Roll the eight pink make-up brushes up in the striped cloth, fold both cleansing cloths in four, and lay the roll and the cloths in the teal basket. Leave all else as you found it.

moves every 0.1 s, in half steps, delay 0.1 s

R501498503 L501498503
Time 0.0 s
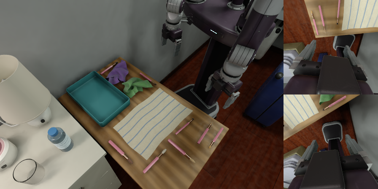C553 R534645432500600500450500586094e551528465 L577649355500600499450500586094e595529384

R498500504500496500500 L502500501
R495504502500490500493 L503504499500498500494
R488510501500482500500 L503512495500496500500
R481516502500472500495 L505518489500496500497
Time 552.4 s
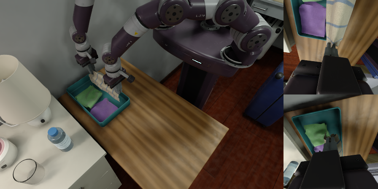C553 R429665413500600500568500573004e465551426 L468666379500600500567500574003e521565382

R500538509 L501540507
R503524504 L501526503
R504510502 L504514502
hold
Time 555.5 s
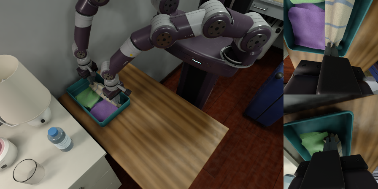C553 R425684411500600500568500573004e459567423 L464685376500600500568500573003e517583380

hold
hold
hold
hold
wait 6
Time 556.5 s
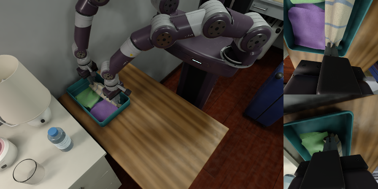C553 R425684411500600500568500573004e459567423 L464685376500600500568500573003e517583380

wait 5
R504500502 L504500502
R504504502 L504502502
R505508503 L504506502
R507510504 L505510503
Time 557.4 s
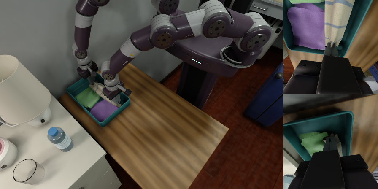C553 R425685411500600500568500573004e458568423 L464686377500600500568500573003e517584380

R507510504 L506514505
R507512504 L506514505
R507512504 L507512504
R507512504 L505512503
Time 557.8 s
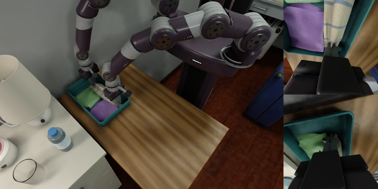C553 R426688412500600500568500573004e458570423 L464689378500600500568500573003e517586380

R505508503 L505510503
R504504502 L504504502
L504500502
R502500501
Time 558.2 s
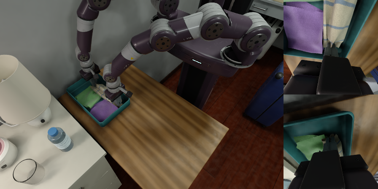C553 R427690412500600500568500573004e458571423 L465691378500600500568500573003e517588381

hold
L503498499
hold
hold
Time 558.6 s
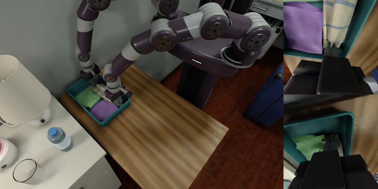C553 R427691412500600500568500573004e458572423 L465692378500600500568500573003e517588381

hold
hold
hold
hold
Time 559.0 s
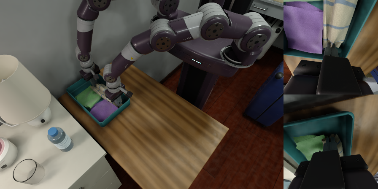C553 R427691412500600500568500573004e458572423 L465691378500600500568500573003e517588381

hold
hold
hold
hold
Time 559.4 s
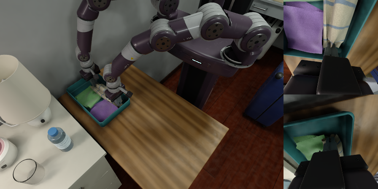C553 R427691412500600500568500573004e458572423 L465691378500600500568500573003e517588381

hold
hold
R504498502500500500510 L503498499500500500511
hold
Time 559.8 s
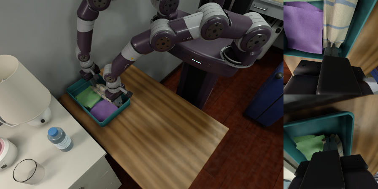C553 R427691412500600500568500573004e457572423 L465691378500600500568500573003e517588381

hold
hold
L504498502
hold
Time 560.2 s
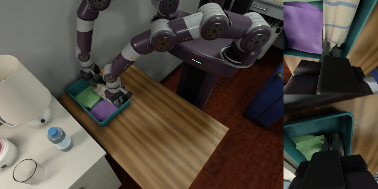C553 R427691413500600500568500573014e457572423 L465692378500600500568500573014e517588381

hold
hold
hold
L503498499
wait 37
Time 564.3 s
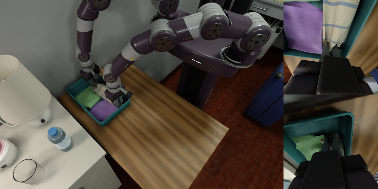C553 R427691413500600500568500573014e457572423 L465692378500600500568500573014e517588381

hold
hold
hold
R503496499500500500512 L502498501500500500512
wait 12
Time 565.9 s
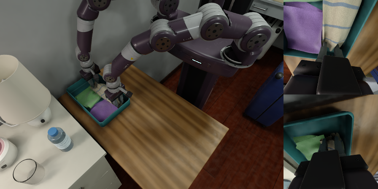C553 R427691412500600500568500573026e458572423 L465692378500600500568500573026e517588381

hold
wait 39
R502492501 L504492500
R502484501502500501503 L505484498499500502503
R501472503 L506470496499500502503
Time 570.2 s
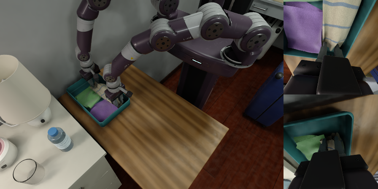C553 R427689413500600500568500573026e458570423 L465690378500600500568500573028e517586381

R501462503500500500505 L506462496500500500503
R501458503 L508458497
R501456503500500500503 L508458497500500500503
R501456503 L508458497
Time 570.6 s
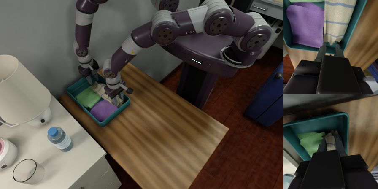C553 R426680413500600500568500573034e460563424 L466681377499600500568501573034e518578380

R504456502 L508458497
R502458501 L508456497
R502458501501500498505 L508456497501500498505
R503458504 L507458499
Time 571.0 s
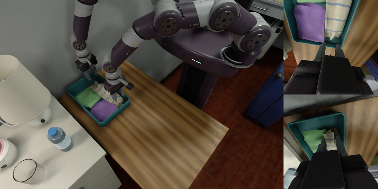C553 R426672413500600500568500573039e462556425 L467673377500600500568500573039e520570380

R503458504 L507460499500500500500
R504466502 L507466499
R502476501 L505476498
R502486501 L505488498
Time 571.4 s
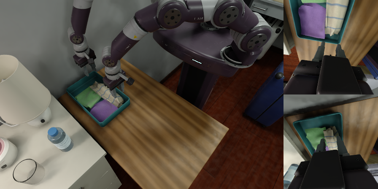C553 R427665414500600500568500573039e464551427 L468666376500600500568500573039e522564380

L503496499
R503498499
hold
hold
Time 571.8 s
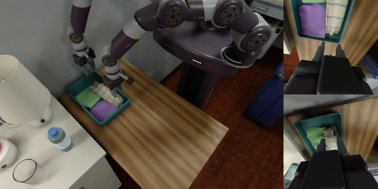C553 R426665414501600500568499573039e465551427 L468666376500600500568500573039e522564380

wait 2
R508492502499500502505 L513492493500500500505
R513484505499500502514 L523486485500500500514
R522474509 L539476475
R529466513502500501509 L555470467500498500510
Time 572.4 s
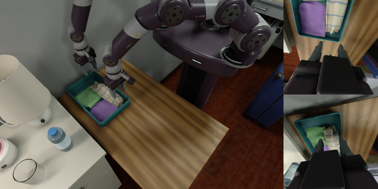C553 R428663415500600500568500573053e467547427 L471664374500600500568500573053e524559378

R533462514 L559466463
R533462514500500500510 L560466461500500500509
R531462513 L557466462
R531462513501500498509 L559466463499500497509
